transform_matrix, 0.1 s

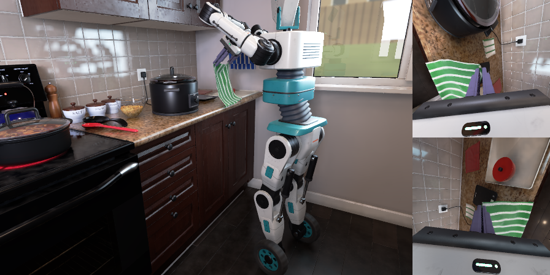R 549 -101 1173, 70 19 -69, -67 -18 -72, 2. L 502 79 1171, 70 18 -69, 67 18 72, 8. Base. Camera -678 1246 1226, 71 -64 -31, -68 -74 -3
right matrix: 0.261 -0.668 0.697 0.549 -0.965 -0.180 0.188 -0.101 0.000 -0.722 -0.692 1.173; gripper: 0.002
left matrix: -0.257 0.671 0.696 0.502 0.966 0.179 0.185 0.079 -0.001 0.720 -0.694 1.171; gripper: 0.008
base: 0.000 0.000 0.000

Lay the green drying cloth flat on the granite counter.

right matrix: 0.261 -0.667 0.698 0.559 -0.965 -0.180 0.189 -0.099 0.000 -0.723 -0.691 1.163; gripper: 0.003
left matrix: -0.256 0.670 0.697 0.512 0.967 0.178 0.184 0.081 -0.001 0.721 -0.693 1.161; gripper: 0.006
